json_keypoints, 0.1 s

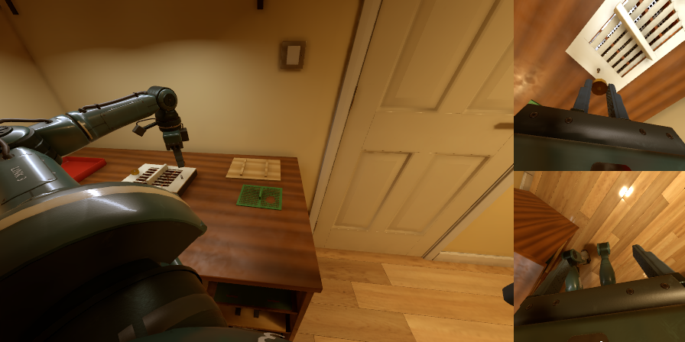R 384 -163 167, 0 0 -100, 0 -100 0, 110. L 268 619 104, 0 1 -100, 37 93 1, 26. Base. Head 45 34. Camera 92 63 414, 59 58 -56, 71 -71 0
{"right": {"points": [383.7, -162.6, 287.4, 383.8, -97.5, 167.5, 383.6, -227.5, 167.3]}, "left": {"points": [268.4, 617.9, 223.7, 276.8, 640.6, 103.9, 259.7, 597.7, 103.5]}, "base": [0.0, 0.0, 0.000], "head": [0.784, 0.595]}

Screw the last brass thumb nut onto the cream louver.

{"right": {"points": [383.8, -162.6, 287.2, 384.0, -97.5, 167.3, 383.7, -227.5, 167.2]}, "left": {"points": [259.5, 618.4, 225.6, 263.7, 639.3, 105.8, 254.6, 600.0, 105.5]}, "base": [-0.1, 0.1, 0.000]}
